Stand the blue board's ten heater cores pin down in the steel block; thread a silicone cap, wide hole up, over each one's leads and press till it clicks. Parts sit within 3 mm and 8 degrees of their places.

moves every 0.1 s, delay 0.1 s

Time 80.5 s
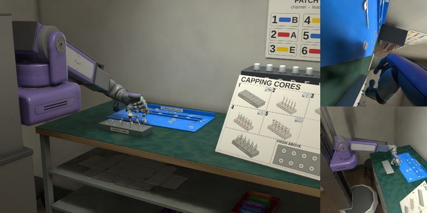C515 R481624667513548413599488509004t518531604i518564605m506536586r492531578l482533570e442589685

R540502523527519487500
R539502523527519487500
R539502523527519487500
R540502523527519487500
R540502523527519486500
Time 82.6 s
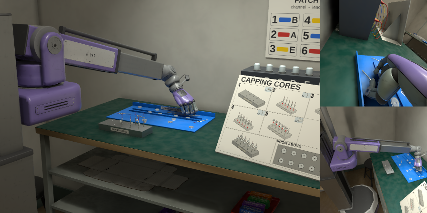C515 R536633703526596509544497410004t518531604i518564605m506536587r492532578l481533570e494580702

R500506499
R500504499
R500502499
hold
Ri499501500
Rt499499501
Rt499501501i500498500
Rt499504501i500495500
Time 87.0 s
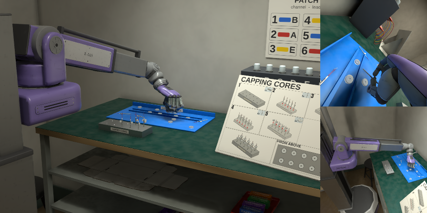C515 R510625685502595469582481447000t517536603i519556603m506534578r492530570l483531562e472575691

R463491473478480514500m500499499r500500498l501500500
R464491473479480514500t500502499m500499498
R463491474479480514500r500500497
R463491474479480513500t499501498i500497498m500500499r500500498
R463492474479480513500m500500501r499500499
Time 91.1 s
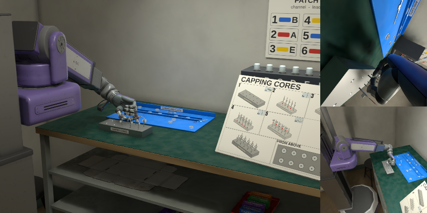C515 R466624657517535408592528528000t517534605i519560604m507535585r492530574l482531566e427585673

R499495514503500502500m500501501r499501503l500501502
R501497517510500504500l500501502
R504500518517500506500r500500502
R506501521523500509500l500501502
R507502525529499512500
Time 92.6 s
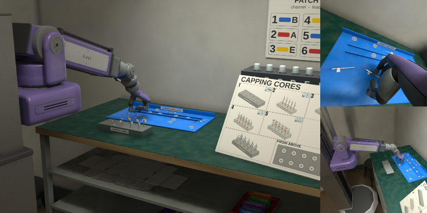C515 R472629700478597511578511561002t518532604i518563605m507537587r491531578l481532570e453571654

R503507506510500504500
R501509502
R500506499
R500502499
hold
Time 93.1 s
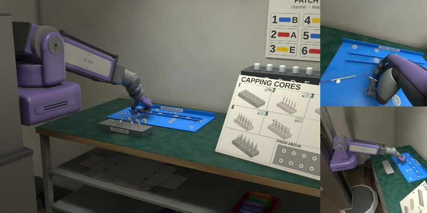C515 R473632703473594522578507563002t518532604i518563605m507537587r491531578l481532570e455575652

hold
R501499499501497500500
R501500499501495500500
R501503499500496500500
R501506499
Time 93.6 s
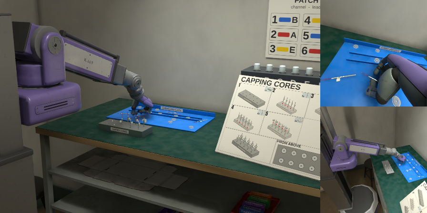C515 R473633703472594521574507566002t518532604i518563605m507537587r491531578l481532570e456576652

R500506499
R500504499
R500502499
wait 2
Rt500504500i500497500
Rt500505500i500496500
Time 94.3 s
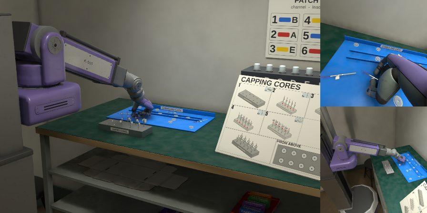C515 R473635703472594521574507567001t518533604i519562604m507537587r491531578l481532570e456578652

Ri500496500
Rt500503500i501496500
Rt500502500i501496499
Rt500498499i500499499
Rt500501498i500498498m500499498r500499497l501500498
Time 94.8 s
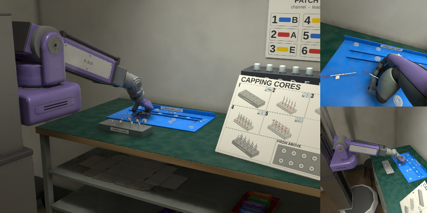C515 R473635703472594521574507567000t518537604i519557604m507537587r491531578l481532570e456578652

Rt500500499i500499499m500498496r500499496l502499496
R500499499t500502499i500498500m500498496r500499496
R500498499m500498496r500499496l501499496
R500497499t500502499m500499496r500499496
R500497499r500499496
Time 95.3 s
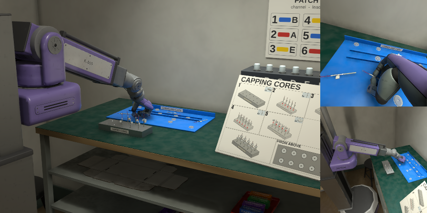C515 R473635703472594521574507567000t518537604i519557604m507534581r492530573l483531565e456577652

Rm500500497r500500497
R501498500
hold
hold
hold
R500496499
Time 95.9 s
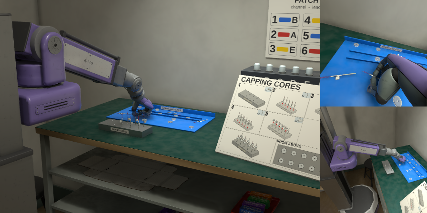C515 R473634703472594521574507567000t518537604i519557604m507534579r492530572l482531564e456577652

R500492499
R500488499500499500500
R502486498500497500500
R505490496500490500500
R509495495500483500500
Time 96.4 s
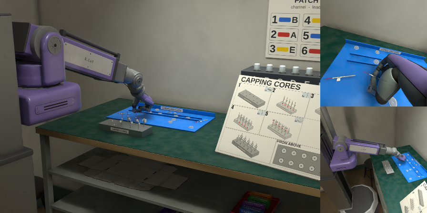C515 R474629702471594519570507571000t518537604i519557604m507534579r492530572l482531564e458573651

R513498494500475500500
R516499492500469500500
R517500491501467500500t500501499i501497498r500500498
R516501491501467500500
R515501492500470500500
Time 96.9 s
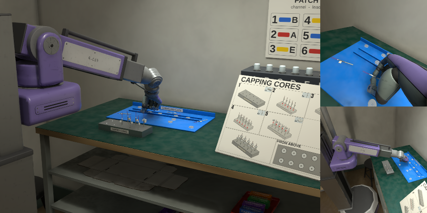C515 R482629698466594502523506597000t518537604i519557604m507534578r492530571l482531564e480574651

R512503493499476500500
R508508495500485500500i500497498m500499499r500500498l501500500
R503512497500492501500
R501511498
R501507499
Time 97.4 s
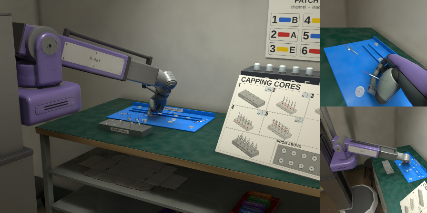C515 R485634695466594493497507600000t518537604i519557603m507533578r492530571l483531563e490578655

R500503500
hold
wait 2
R500499499t500501499i500499499r500500499
R500498499t500500499i500500501r500500501
R500495499t500499500i500501500r499500500
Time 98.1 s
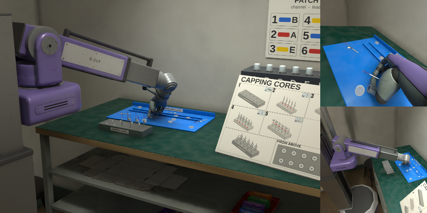C515 R485635696466594493497507600000t518537604i519557604m507533578r492530571l483531563e490579655

R500492499r500500499
R500491499500503499500t500498501i500501500r500500499
R500493499500508499500t500496501i499505501m500501503r500501502l500500502
R500496499499517499500i499506501m500502506r500501503l500500504
R500498498499525499500t500498500m499502507
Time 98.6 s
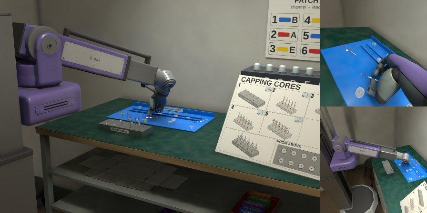C515 R485632696466594496510508599000t518533605i519561604m507534580r492530573l483530565e486575653

R500498498499530498500t500499499r499501503
R499498498499532498500t500500499m500501503r499501503l500501503
R499498498500533498500m500501502
R499499498499534498500m500501502r500500502
R499499498499534498500l500501502
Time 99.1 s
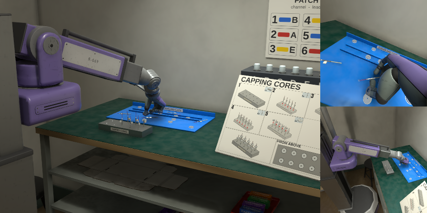C515 R486631695471595513564509576002t518532604i518564605m506536586r491532577l482531569e469573647

R499499499499534497500
R499498499499534497500
R499498500499534498500l500501501
R499499500498534498500
R499499500498534498500
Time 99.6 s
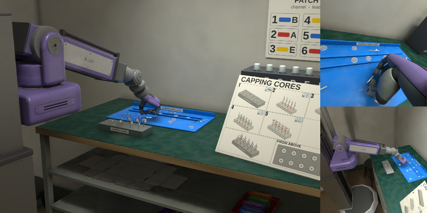C515 R485631695487596525597507524003t518532604i518564605m506536587r491531578l482532570e454573653

R500498499499534497500
R500498499499534497500
R500499500498534498500
R499499500498534498500
R499499500498535498500
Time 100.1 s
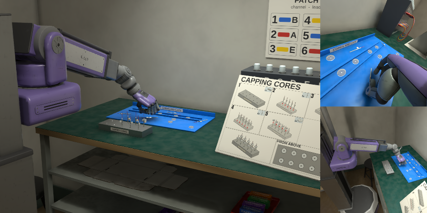C515 R486630696507597525593503463003t518532604i518564605m506536587r491531578l482532570e446573668

R499499499498534498500
R500499500498534498500
R500499500498535499500
R499499500498535499500
R499499500498534499500
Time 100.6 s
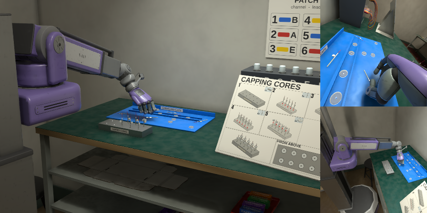C515 R486630695523596514553500415003t518532604i518564605m506536587r491531578l482532570e448575688

R500499501498533499500
R500499501498531499500
R500500500498525499500
R500502499499518500500
R500505499499510500500
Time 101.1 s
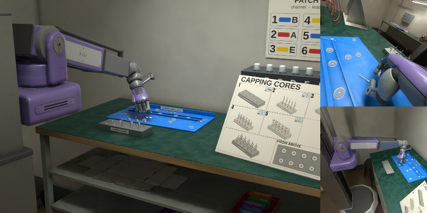C515 R486630695528596499506497400003t518532604i518564605m506536587r491531578l482532570e457577701

R500507499500504500500
R500505499500501501500
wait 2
R500499499
R500500499
R500503499
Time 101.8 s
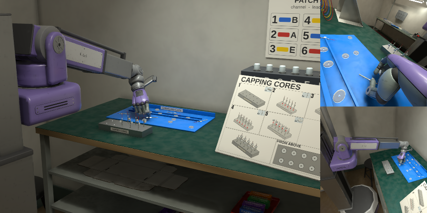C515 R486633695528596497503497400003t518532604i518564605m506536587r491531578l482532570e458579702

R500505499
R500506499
R500505499
hold
hold
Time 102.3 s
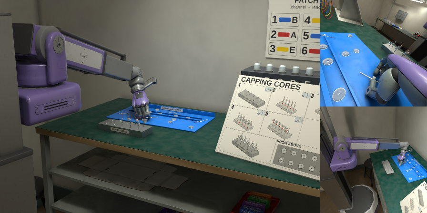C515 R486635695528596498503497400002t518533603i518564605m506536587r491531578l482532570e458581702

Rt499501501i500498500
Rt500504501i501495500
Ri501495499
Rt500504501i501495499
Ri500495498
Ri500495499
Rt499498499i500499499
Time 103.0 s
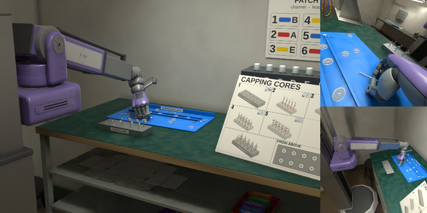C515 R486635695528596498503497400000t518537604i519557604m506536587r491531578l482532570e458581702

Rt500500498i501497498m500499497r500499496l501500498
Rm500498496l501499496
R500499499t500503500m500498496r500499496l502499496
R500498499i500497499m500498496r500499496l501499496
R500497499m500498496r500499496l501499496
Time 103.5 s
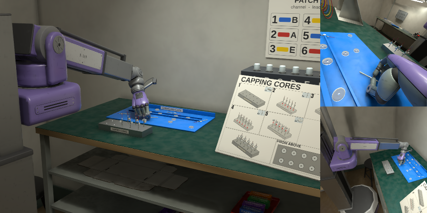C515 R486635695528596498503497400000t518536603i520556603m506535583r491531575l483531566e458581702

R500497499t499502499i500498499m500499496r500499496l501500497
R500496499r500499496l501500499
R501495499r500500497
R501494499
R500494499
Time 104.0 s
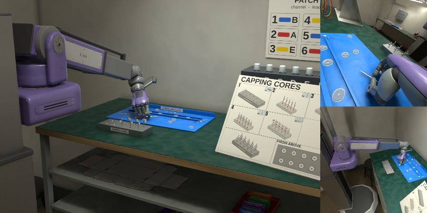C515 R486634695528596497503497400000t518537604i519557604m506533579r492529571l483531562e458579702

hold
R500498499
hold
hold
R500497498
R500494498
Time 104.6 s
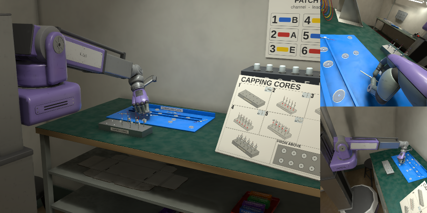C515 R486632695528596497503497400000t518537604i519557604m506533579r492530571l483531562e458578702

R498494496
R496495494
R493495490
R490494486
R487494483500499500500
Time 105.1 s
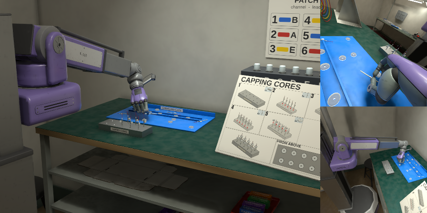C515 R483630692528596498503497400000t518537604i519557604m506533579r492530571l483531562e455576698

R487493482498498501500
R487493482495494504500
R487493482491490507500
R487493482486485510500
R487493482482480513500
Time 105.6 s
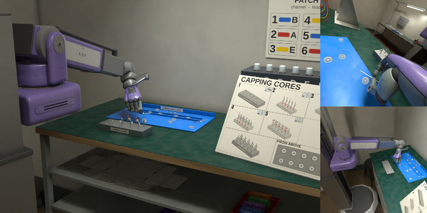C515 R476626683521597491515488402000t518537604i519557604m506533579r492530571l483531562e448574691

R487493482480478514500
R488492482480478514500t500502498m500500499
R487492482480478514500i500497498m500500498r500500498
R487493482480478515500r500500497l501500500
R487493482480478515500i501496498m500500498
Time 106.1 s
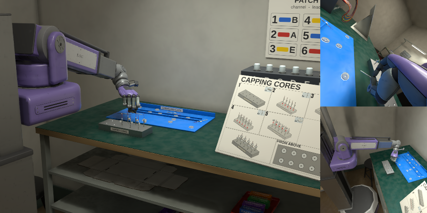C515 R468622673505592461558466426000t518538604i519557604m506533577r492530571l483531562e438577687

R488493483480478514500r500500497
R488493483480477514500
R487494483480477515500
R487494483480478515500
R487493483480478515500
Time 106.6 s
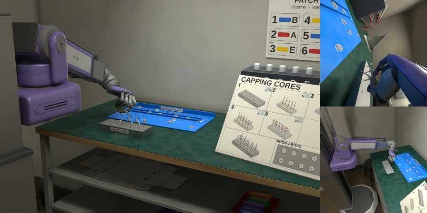C515 R461618663505573432590467471000t518538604i519557604m507534576r492530570l483531561e426579679

R487493482481478515500
R487493482481478514500
R488494484481479513500
R489495485483481513500
R492498488487486510500
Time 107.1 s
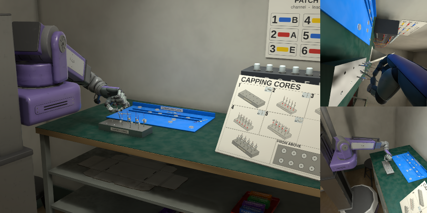C515 R454614654520548415598491518000t518538604i519557604m507534576r492530570l483531561e413579666

R495502492492491507500t500501499i500497498
R498507496496495504500m500500501r500500499
R500509498
R500506499500500500500l500501502
Rm500500501r499500500
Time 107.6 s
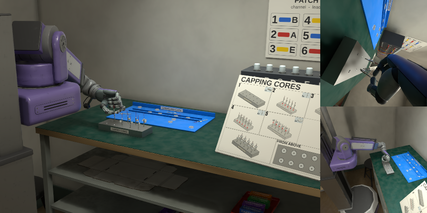C515 R453617651527541413595502530000t518538604i519557604m507533577r492530570l483531561e411581662

hold
hold
R501500499498500502500
R501501500496500504500
R501501500495500504500
R501501499495500504500
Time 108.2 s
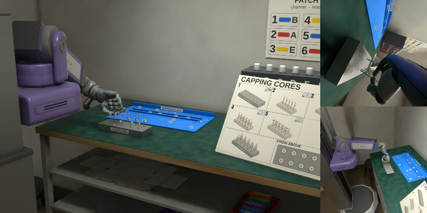C515 R452617651526538411595507530000t518538604i519557604m507533577r491530571l483531563e412582664

R501501499
R501502499
R501503499
R501503499
R500503499
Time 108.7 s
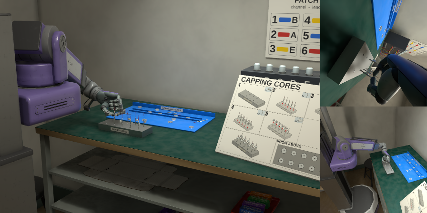C515 R453618651525536410595510530000t518538604i519557604m507533577r491530571l483531563e412583664

R500503499
R500503501
R500504503
R499506502
R500508500
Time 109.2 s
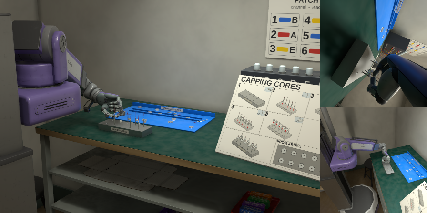C515 R452620652525536410595510530000t518538604i519557604m507533577r491530571l483531563e412585665

R501508499
R501507500
R500504500
hold
hold
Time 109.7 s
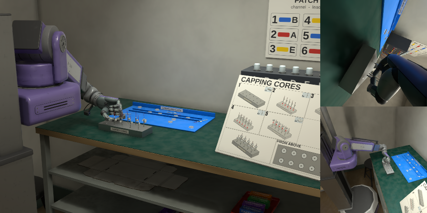C515 R452624652525536410595510530000t518538604i519557604m507533577r491530571l483531563e412588666

Ri501498499r500500499
R500499501t500500499i500499500
R500498504t500499500i500501500r500500499l500500499
R499497507500500501500r499500500l500500499
R498495510501500501500t500499500i500502500r500500501l500500501
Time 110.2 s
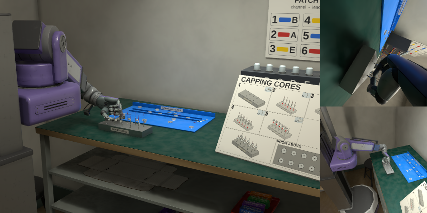C515 R452624653525536410595510530000t518537603i519557604m507533577r492530571l483531562e412587667

R497495514502499502500t500495501i499505501m500501503r500501503l500500502
R498497517506496506500i499505501m500502507r500500504
R501499520511493511500t499497500m500502507r500501504l500500502
R502501525516490517500r500501504l500501506
R503502530519488520500m500501503r500501503l500501506
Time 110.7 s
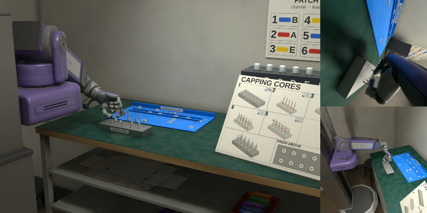C515 R451623663526549417591518538002t518532604i518563605m507535584r491530575l482531564e413578669

R503502533521487522500l500501505
R503503533522487523500
R503503533522487523500
R503503533522487522500
R504503534523487522500
